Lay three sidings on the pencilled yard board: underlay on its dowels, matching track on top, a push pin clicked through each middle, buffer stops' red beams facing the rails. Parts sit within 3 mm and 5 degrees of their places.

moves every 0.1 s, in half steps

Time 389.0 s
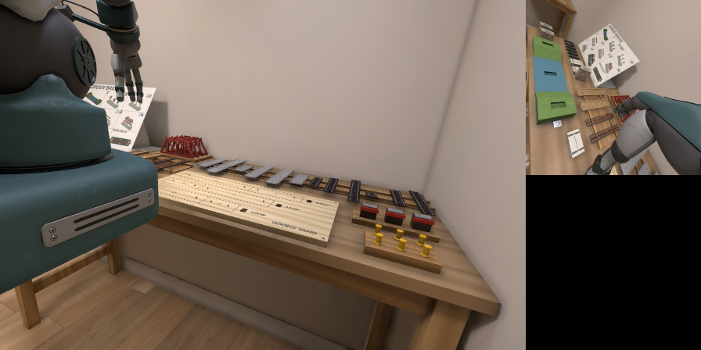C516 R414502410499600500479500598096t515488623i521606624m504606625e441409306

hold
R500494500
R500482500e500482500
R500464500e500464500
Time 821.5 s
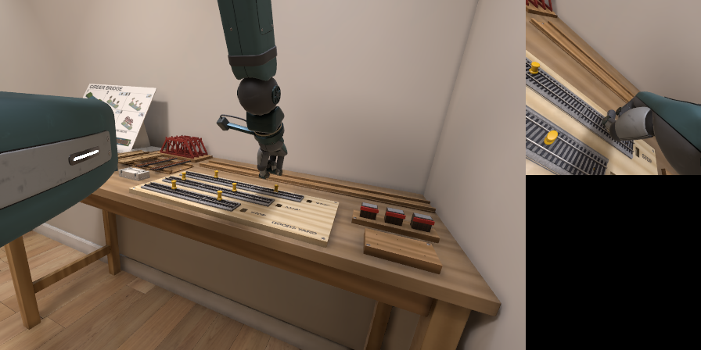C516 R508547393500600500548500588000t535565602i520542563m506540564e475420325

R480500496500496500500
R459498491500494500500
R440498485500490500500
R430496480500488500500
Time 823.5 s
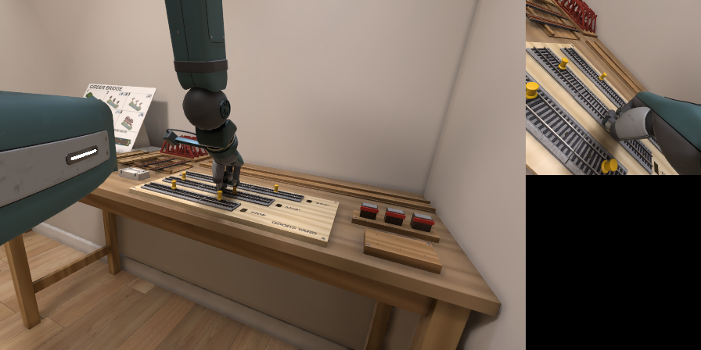C516 R483554385502600502533497594000t535565602i520542563m506539563e466419328

R494488497m500502502
R496476498m500502502
R497466500m500500501
R499466501m500499500
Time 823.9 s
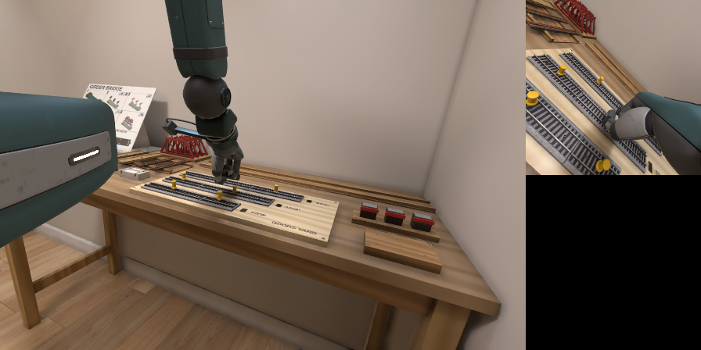C516 R482549385500600501534499594000t535565602i520542563m505541565e465416325

R499478501m500499499
hold
hold
hold
R491500517500498500500
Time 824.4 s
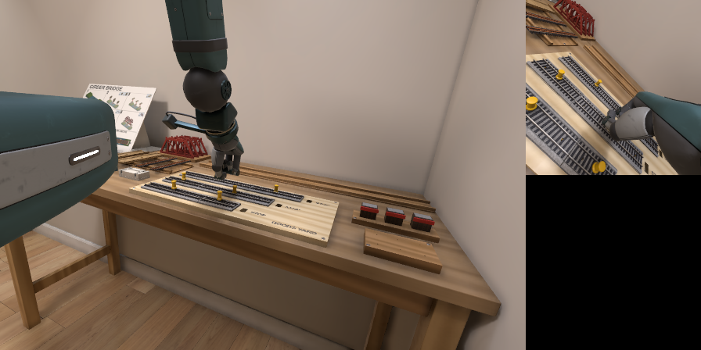C516 R482547385500600500534500594000t535565602i520542563m506540564e464414323

R481498539500494500500
R466498564500488500500
R456496579500486500500
R452496577500486500500
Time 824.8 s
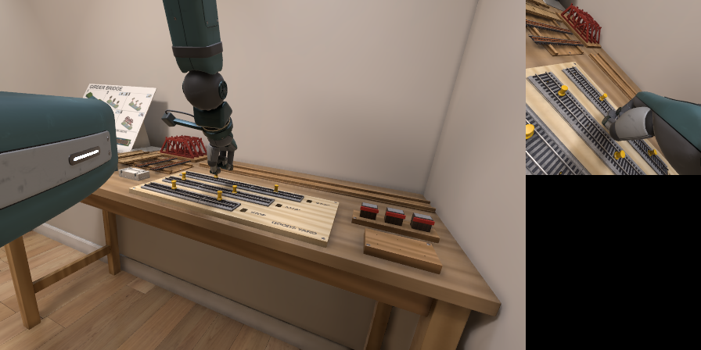C516 R476547397500600500527500596000t535565602i520542563m506540564e461417327

R456498565500488500500
R463506551500490500500
R467514541500492500500
R478522526
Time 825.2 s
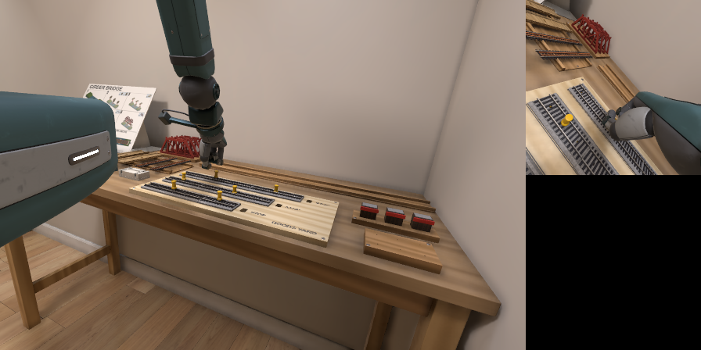C516 R469548408500600499520501598000t535565602i520542563m506540564e457421332

R490524509
R497520500
R499516499
R500518500
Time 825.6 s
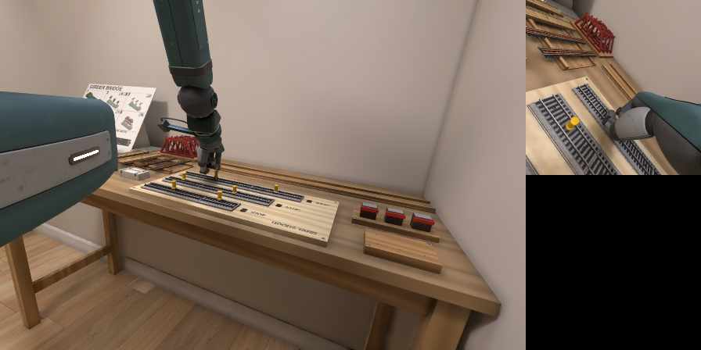C516 R467552409500600500519500598000t535565602i520542563m506540564e457425335

R500522500
R499530496500500500500
R497536494
R496532496
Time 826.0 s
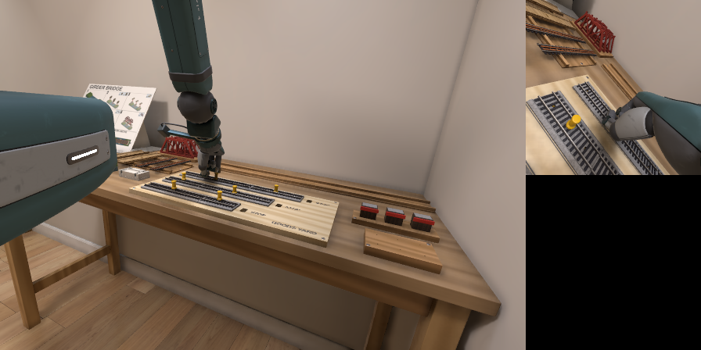C516 R468554410501600502519497598000t535565602i520542563m505540563e457426336

R497526494
R497516494m500501502
R495502494
R496490496
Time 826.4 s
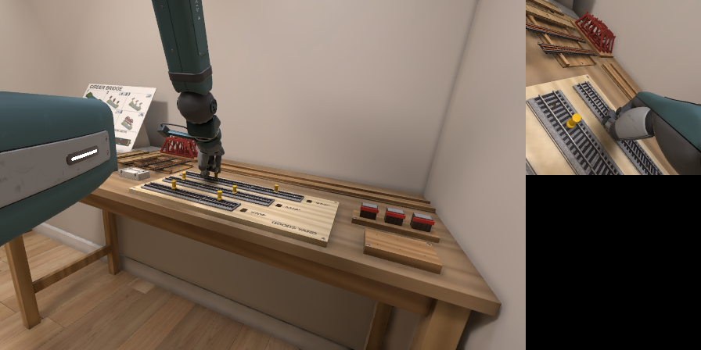C516 R468554410501600502519498598000t535565602i520542563m505540563e457426336

R496476498m500501502
R497466500
R497466500m500500499
R500478500
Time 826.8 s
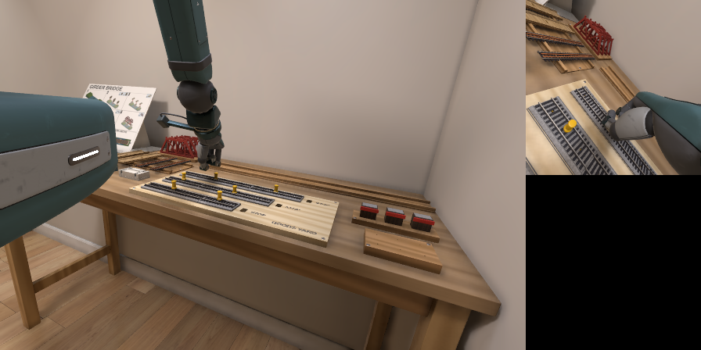C516 R467548409500600500519500598000t535565602i520542563m505541565e456422333

hold
hold
hold
R482500492500496500500
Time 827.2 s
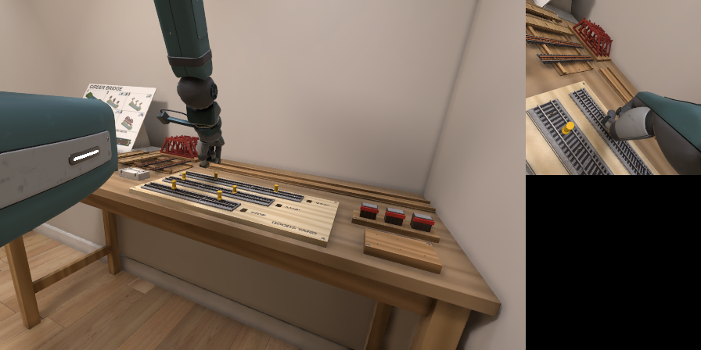C516 R467547409500600500519500598000t535565602i520542563m505541564e456421332

R461498481500492500500
R433496466500488500500
R418496456500484500500
R424504459500486500500
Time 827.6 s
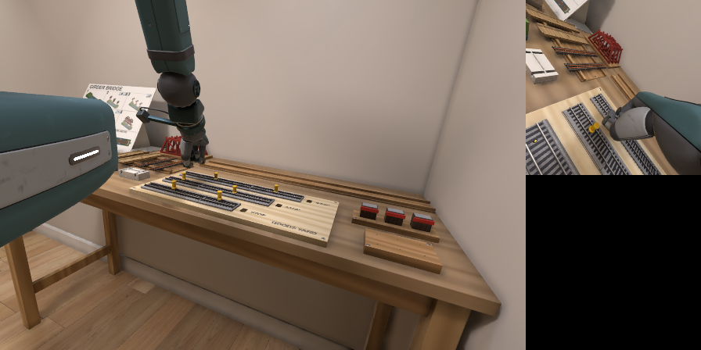C516 R456547403500600500511500599000t535565602i520542563m505541564e451418330

R445514469499490501500
R468522483499494501500
R486524494
R496520498
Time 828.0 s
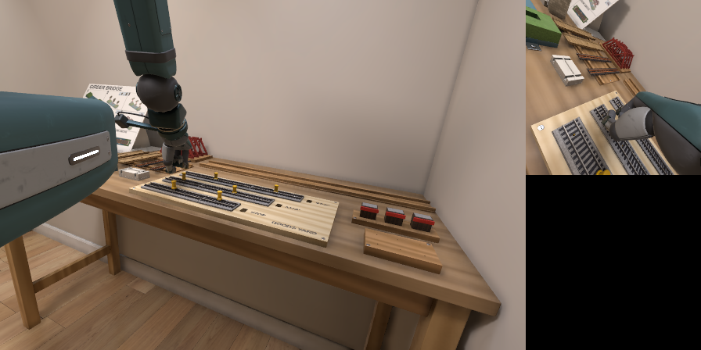C516 R448550399500600500506500600000t535565602i520542563m505541564e448419331

R499516499
R500518500
R500522500
R500528497
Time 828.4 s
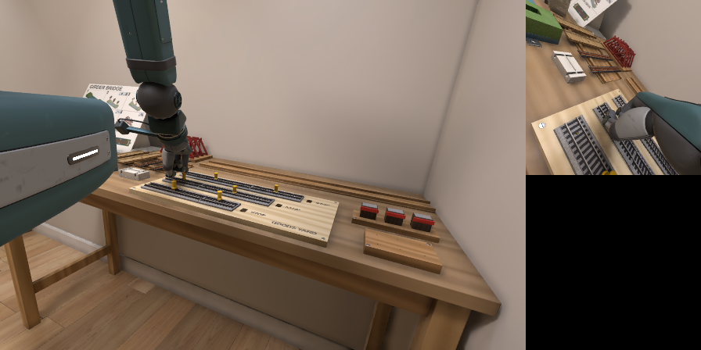C516 R448553400500600501506499600000t535565602i520542563m505540563e448421333

R499534496m500500501
R499528496
R497526494
R496516496
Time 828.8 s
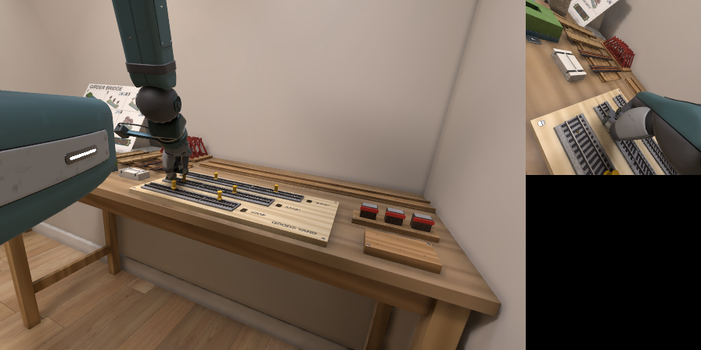C516 R449554400501600503506497600000t535565602i520542563m505539562e448422334

R496502496
R497488497m500501503
R496476498m500501503
R497466500
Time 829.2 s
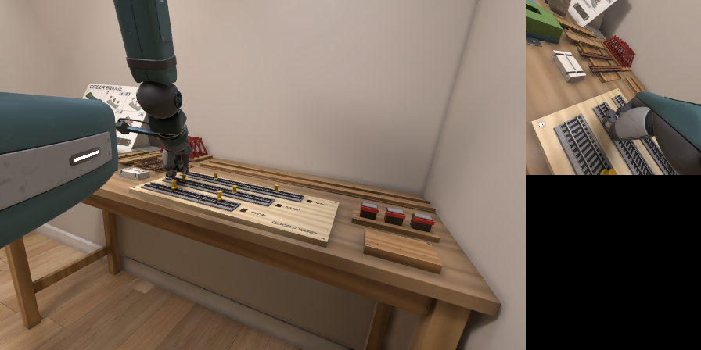C516 R448552399500600500506499600000t535565602i520542563m505540565e448420332

R497466500m500500499
R500478500
hold
hold
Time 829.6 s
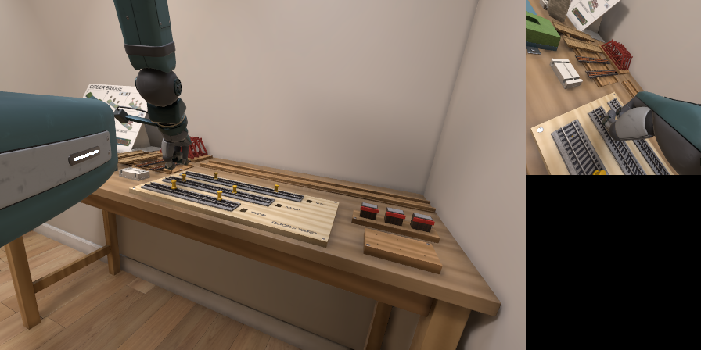C516 R448547399500600500506500600000t535565602i520542563m505540564e448417329

hold
R499500482
R499498460
R498496439
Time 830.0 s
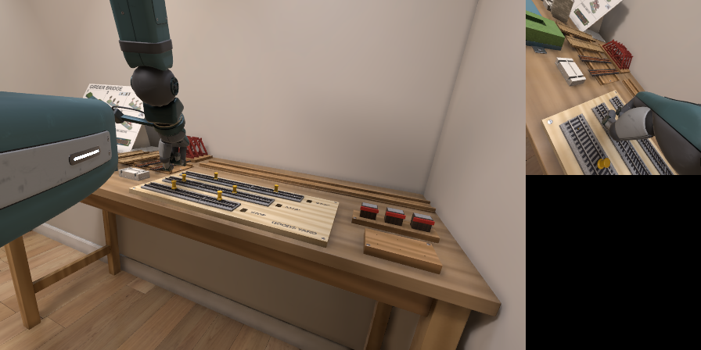C516 R448547394500600500506500600000t535565602i520542563m505540564e448415328

R499496431
R500504435500502500500
R499514446
R500522467
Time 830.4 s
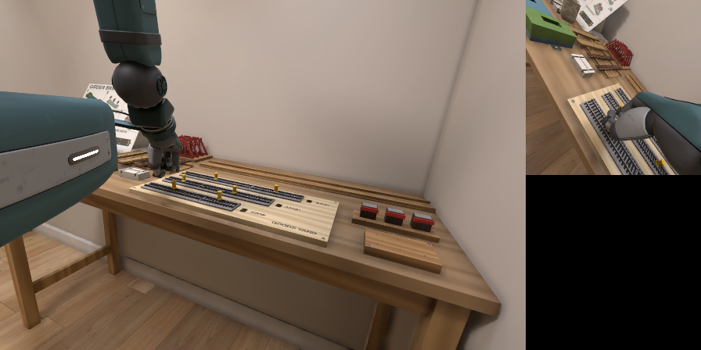C516 R448548382500600500507500600000t535565602i520542563m505540564e448412324

R501524486
R501522499
R500516500
R500518500
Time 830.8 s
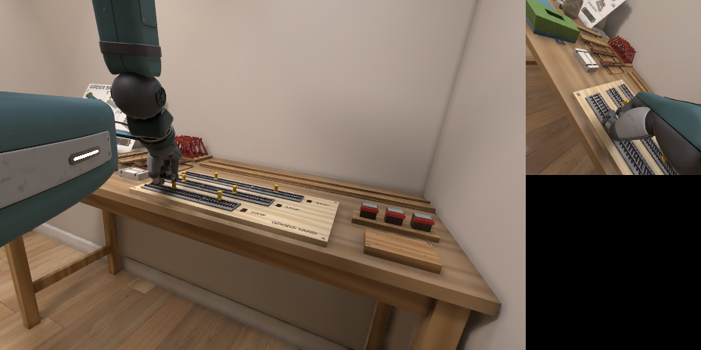C516 R448552381500600500507500600000t535565602i520542563m505540564e448415327

R500522500
R500530497
R499534496
R497528494
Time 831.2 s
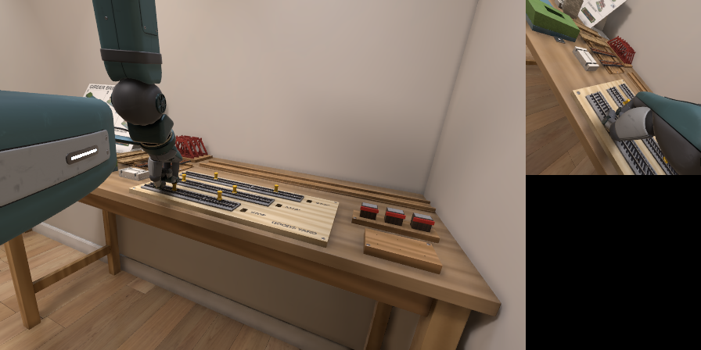C516 R448554382501600503507497600000t535565602i520542563m505540562e448417330

R497526494
R497514494
R495502494m501501502
R494488497m501501503
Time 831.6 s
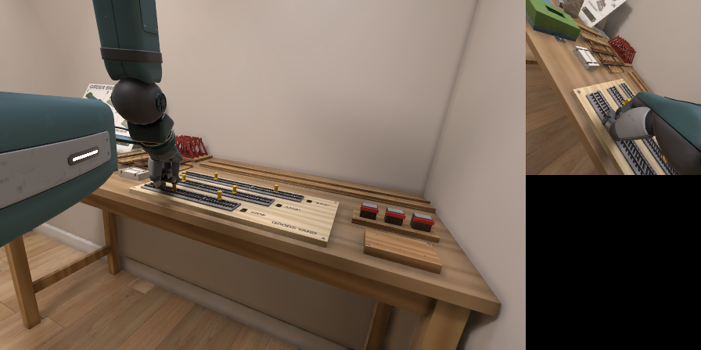C516 R448554381501600501507499600000t535565602i520542563m506540563e448417329

R496476498
R496466498m500500501
R497466500m500500499
R499478501
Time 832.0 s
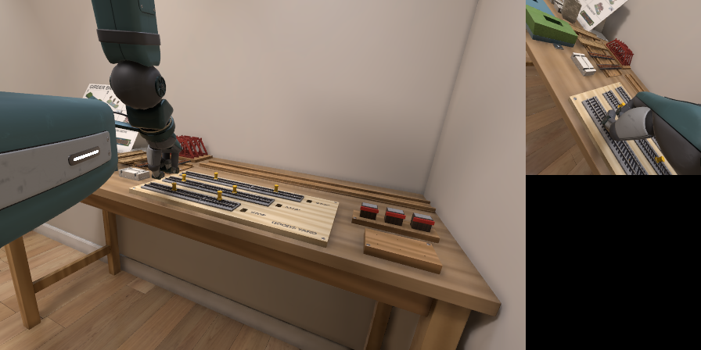C516 R448548381500600500507500600000t535565602i520542563m506541565e448412324

hold
hold
hold
R519500494500504500500
R540498487500510500500
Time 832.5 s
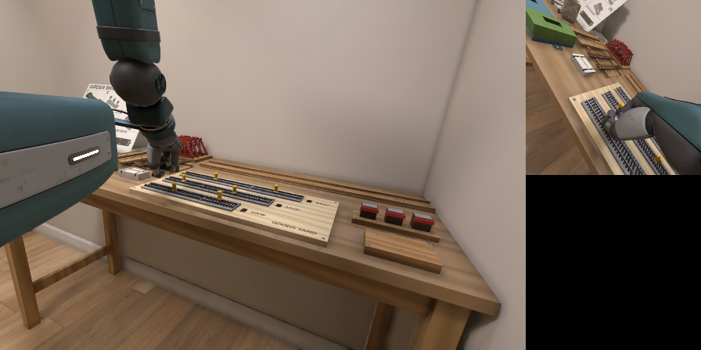C516 R449547381500600500508500600000t535565602i520542563m506541564e448411323

R569496477500518500500
R589496470500524500500
R592498464500526500500
R584500464500522500500
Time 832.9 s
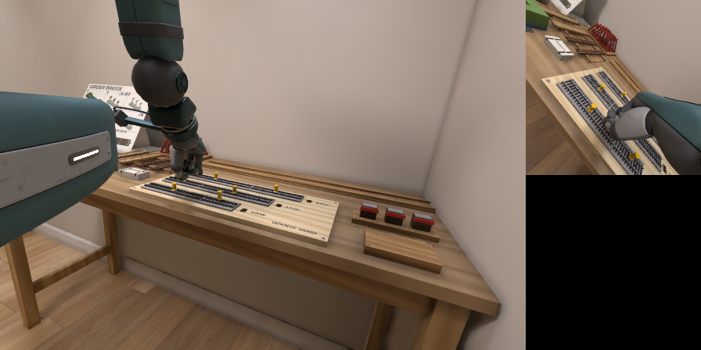C516 R464547375499600500523500597000t535565602i520542563m506541564e456410321

R571506467499518499500
R555514474499514499500
R533520483500508500500
R514524492500504500500
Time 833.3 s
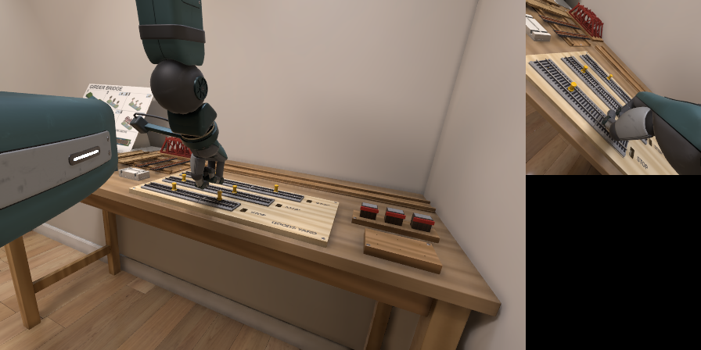C516 R475549370500600500533500594000t535565602i520542563m506541564e462411320

R506520497
R501516499
R501518499
R500522500
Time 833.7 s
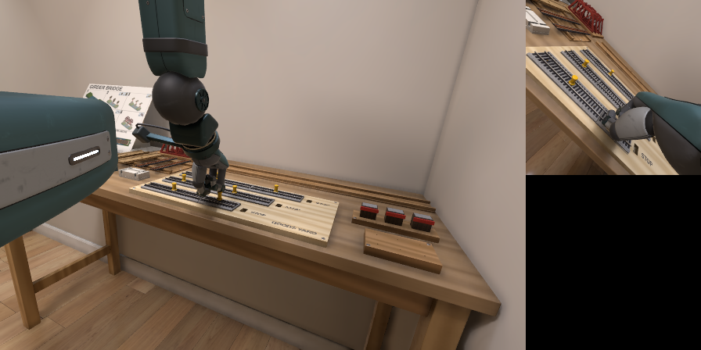C516 R476552370500600500534500594000t535565602i520542563m506540564e463414323

R500530497
R499534496m499500500
R497528497
R496524496
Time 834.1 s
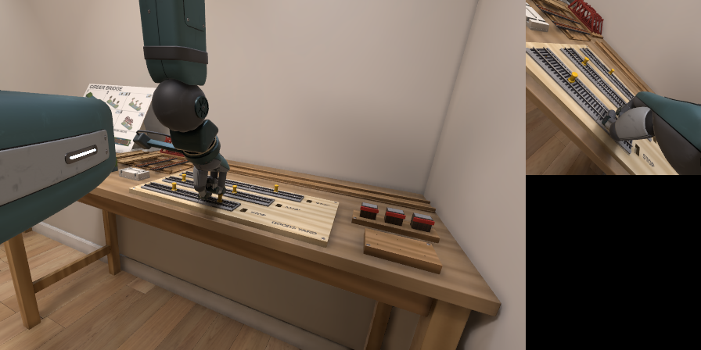C516 R477554370502600502533497594000t535565602i520542563m505540562e464416325

R493514495m500501502
R493502495
R493488498m501501503
R493474501
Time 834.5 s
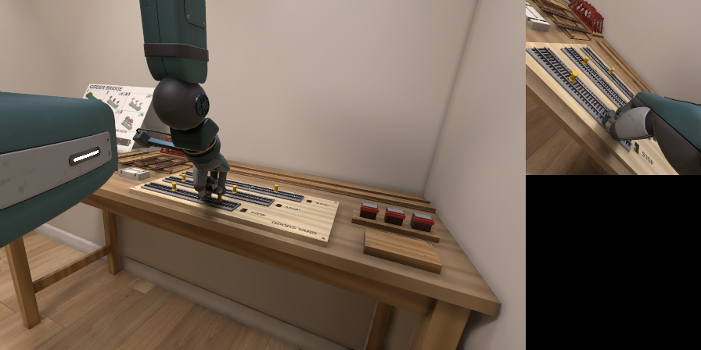C516 R476553370501600500533499594000t535565602i520542563m505540564e464415324

R496466501m500500501
R497466500m500500499
R500480500
R500492500
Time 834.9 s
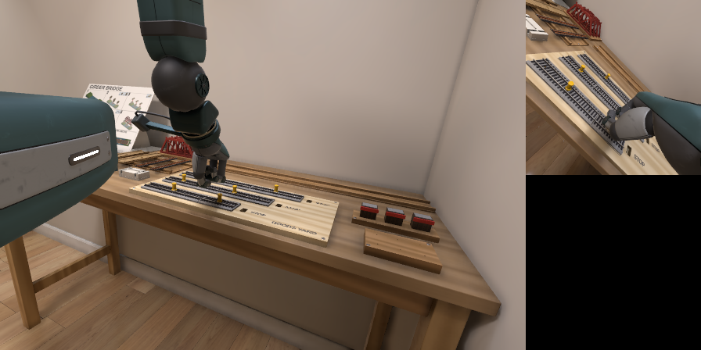C516 R476547370500600500534500594000t535565602i520542563m505541564e462410319

hold
hold
R499486501
R500472500
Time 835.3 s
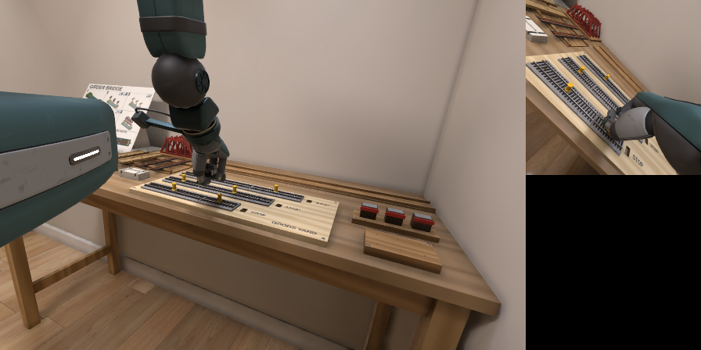C516 R476545370500600500533500594000t535565602i520542563m505541564e461409318

R500466500
R500470500
R500480500
hold
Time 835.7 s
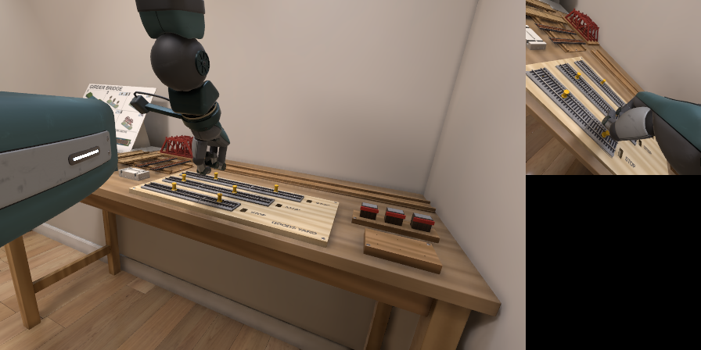C516 R476540370500600500533500594000t535565602i520542563m505541564e460405313

hold
hold
Rt499499501i500497504
Rt499487511i500494526m500500501
Rt495462523i500512553m500501505
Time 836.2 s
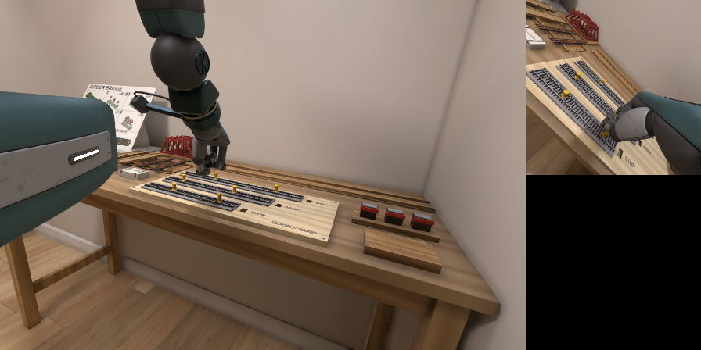C516 R476540370500600500533500594000t535558609i520536577m505541565e459405312

Rt490439521i497551558m501500506
Rt483439510i496566538m501502508
Rt486455500i496552509m501503506
Rt489477496i497526496
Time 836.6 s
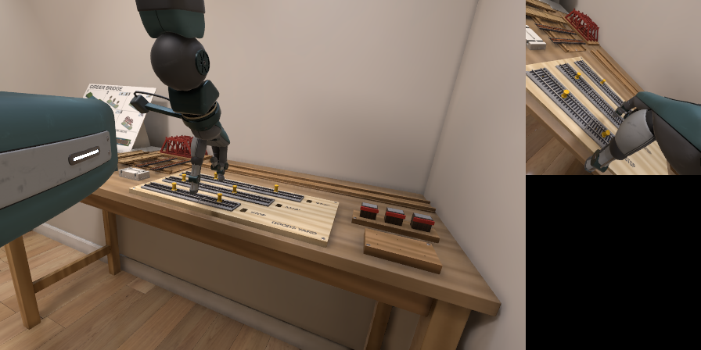C516 R476540370500600500533500594063t519493625i517599626m507543573e459405312

Rm500501502
Rt497497499
Rt499503501i499497501
R506498503t500501500i500499500
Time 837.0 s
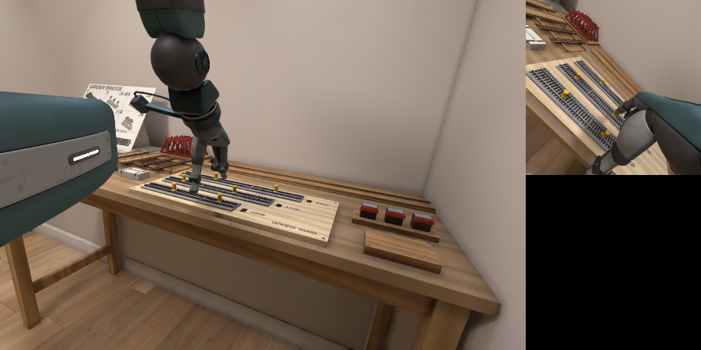C516 R476540370500600500533500594069t515489623i515604624m506543574e460405312

R514492506499500499500t500503501
R533490513497500497500i500498501
R553492522496500493500t500503501
R574496527493500493500t500505501i500499500
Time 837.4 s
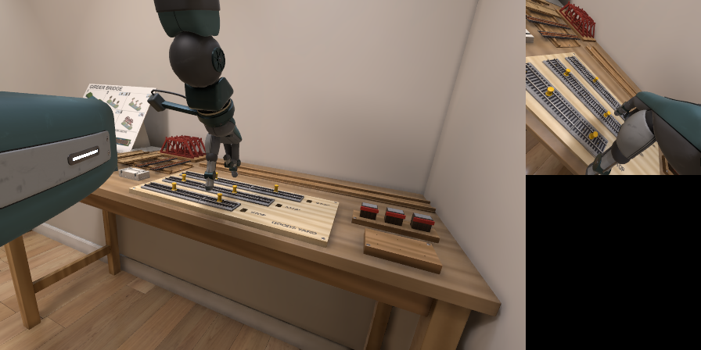C516 R484539373503600498533501594065t516492624i515601625m506543574e461405312

R591496528492502491500t500509502i500494502m500500498
R601496524492502491500t500505500i500495500m499500500
R604496521492502491500t500504500i500494500
R605498517492502491500t499500500i500498500m500500501
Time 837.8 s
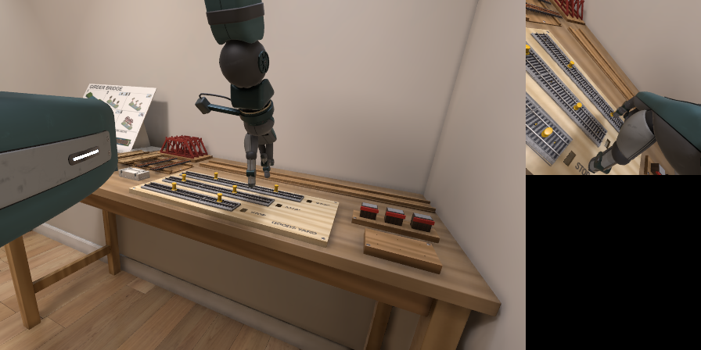C516 R504538378509599491535505594055t516499625i515594626m506543574e469408314

R609496511492502491500t500504500i500497500m500500499
R607496504492500491500t500504499i500496499m501500500
R608496499490500493500t500508499i500491499
R608498496492502494500t500509499i500490499m500500501
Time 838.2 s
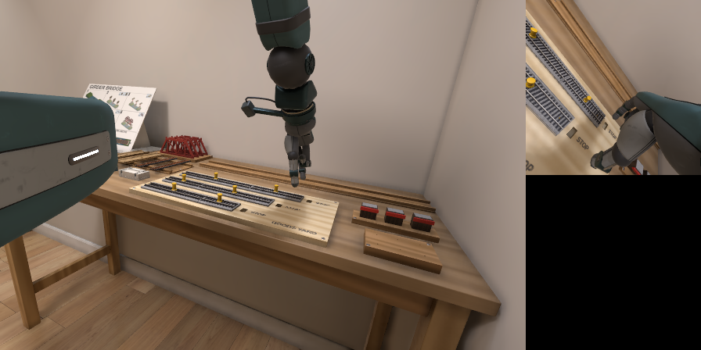C516 R526537379514598484536510593045t515505624i516587625m507543574e478413315

R608498493492502494500t500511500i500494500
R607498486492502494500t500511500i500494500
R605496482492500494500t500505500i500494500
R600496479492500494500t500508500
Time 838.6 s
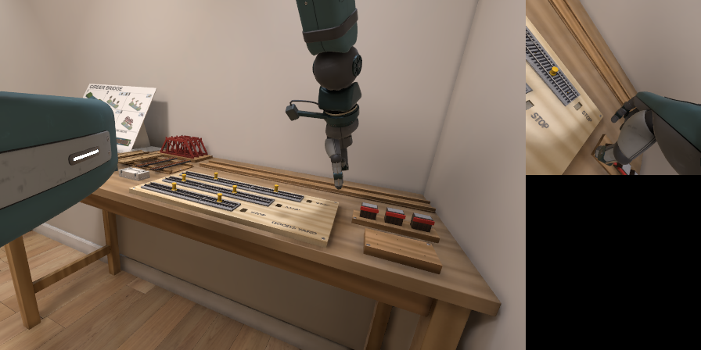C516 R548537377517596478537514592031t515515624i516579625m506543575e487419315

R591498478493500495500t500502500i500495500
R574498480494502497500t500503500i500495500
R553498484t500503500
R532498490497500497500i500496500
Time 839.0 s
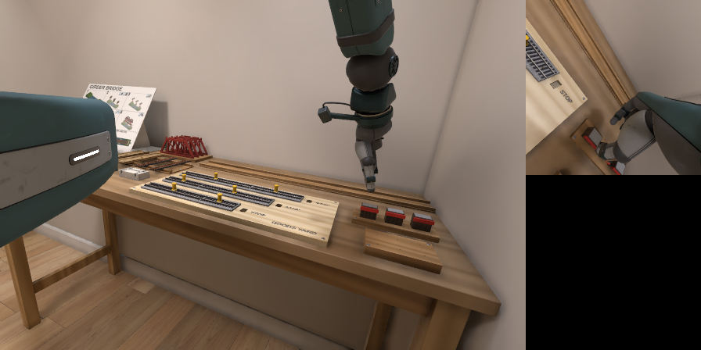C516 R561536373518595474538517591024t515519624i516574625m506543575e494424314

R516498494t500502500i500498500
Rt500506499i500494499m500500498
R499500499500500500500t500502500i500498500m500500499
Rt500507499i500494499m500500498
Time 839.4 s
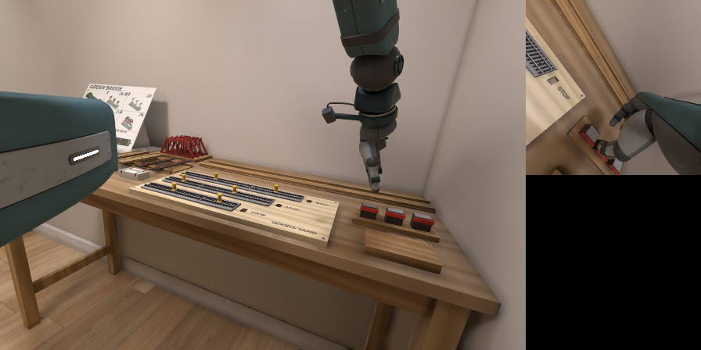C516 R562536373519595474538517591018t515523624i516570625m506543573e494424313

Rt500502500i500499500m500500501
R500500500t500498500i500502500
Ri499504501
hold
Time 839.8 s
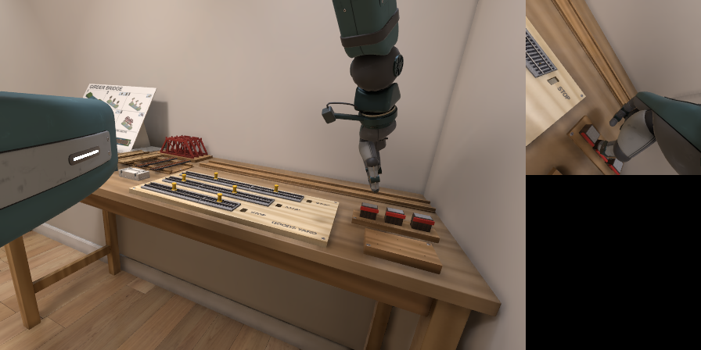C516 R562536373519595474538517591020t515523624i515571625m506543574e494424313

hold
R496522496
R495542491
R495548491
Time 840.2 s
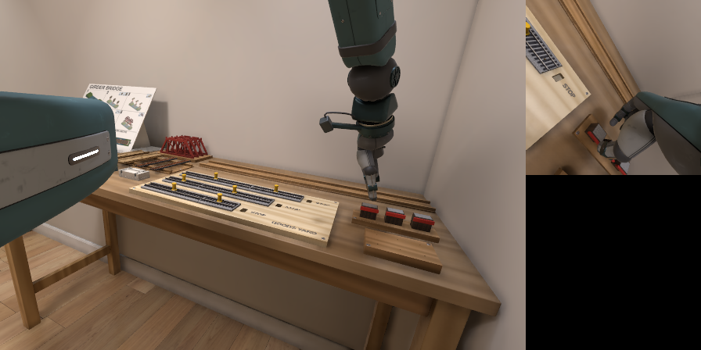C516 R562542372519595474538517591021t515522624i515572625m506543574e495426314

R497538497
R499528499
R500518500
R499512499
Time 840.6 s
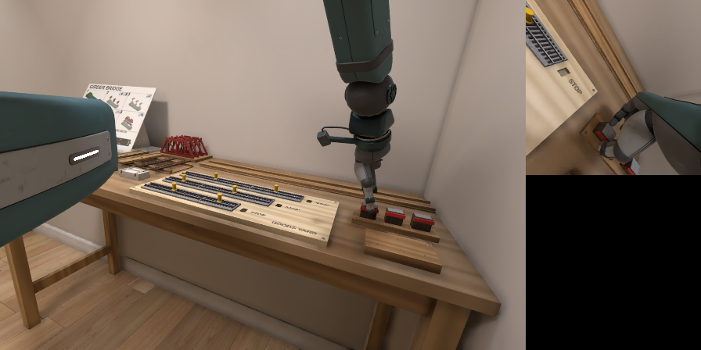C516 R561547371519595474538517591021t515522624i515572625m506543574e497429316

R500508500
R500504500
hold
Rt500505500i500495500
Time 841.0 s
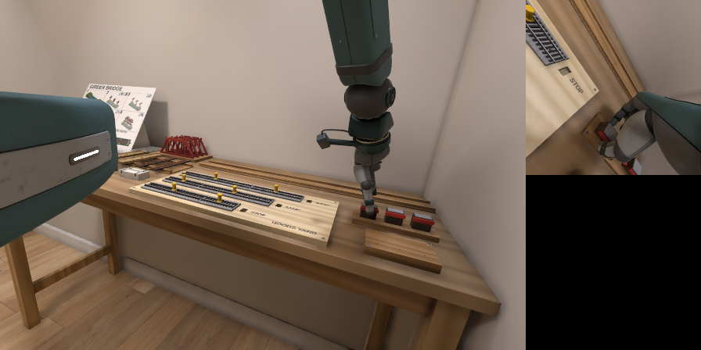C516 R561548371519595474538517591021t515522624i515572625m506543574e497430316

hold
Ri500494500
Rt500504500i500494500
Ri500494500
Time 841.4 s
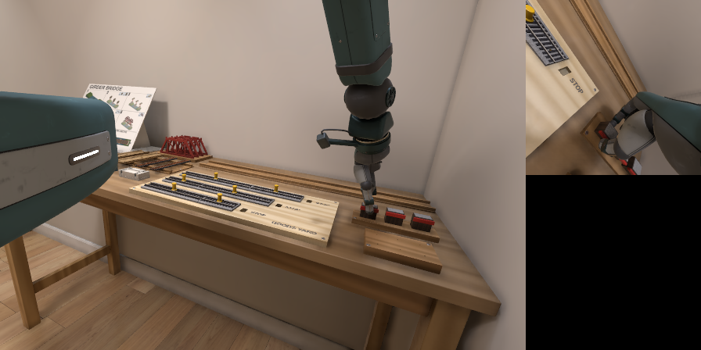C516 R561548371519595474538517591013t515527624i515566626m506543574e497430316

Rt499500500i500496500
Rt500502499i501496498
Rt500507498i501493497m500500497
Rt501508498i501493498
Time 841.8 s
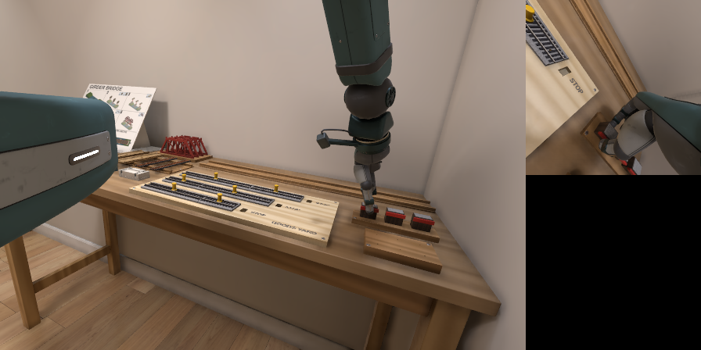C516 R561548371519595474538517591012t515527624i515564625m506543573e497430316

Rm500500497
Rm500500497
Rm500500497
Rm500500497
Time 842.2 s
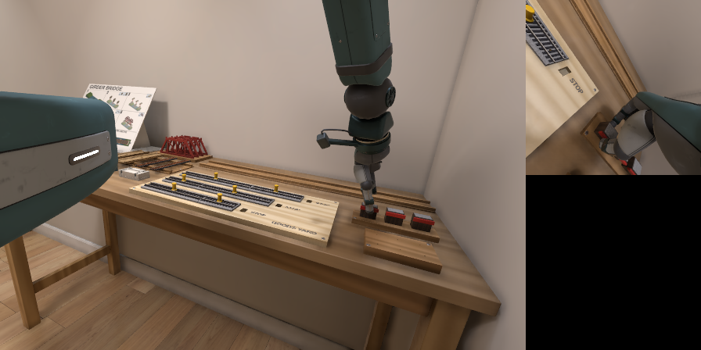C516 R561548371519595474538517591011t515527624i515564625m506543569e497430316

hold
R500494500m500500497
R500490500
R500482500
R499474499m500500497
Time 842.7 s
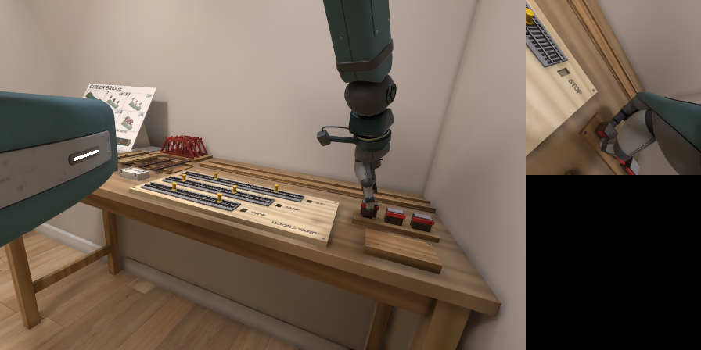C516 R561546371519595474538517591011t515527624i515564625m506543566e497429316

R499460499500502500500
R497452500500504503500
R493458504501514510500m500501499
R487474509502524517500
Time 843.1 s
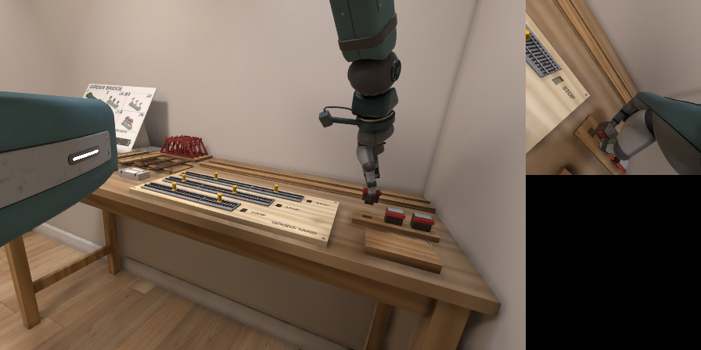C516 R560538372515595474541518589011t515527624i515564625m506544563e494424313

R485488511503530521500
R485496511502530523500
R484500509501530521500
R484500509501530521500
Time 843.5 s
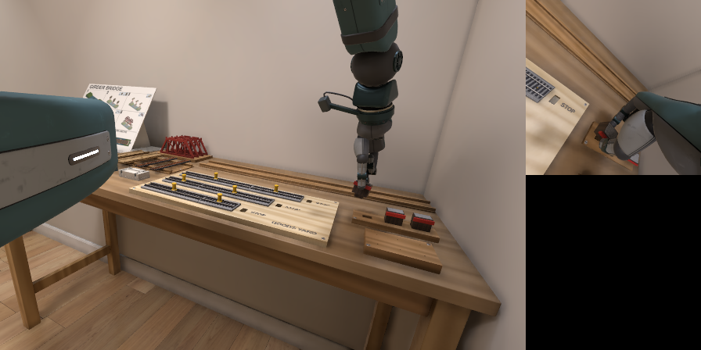C516 R557536374495597474556524579012t515527624i515564625m506544563e494425315

R484498509499530520500
R484498509499532520500
R483500508498532518500
R483500508499532517500
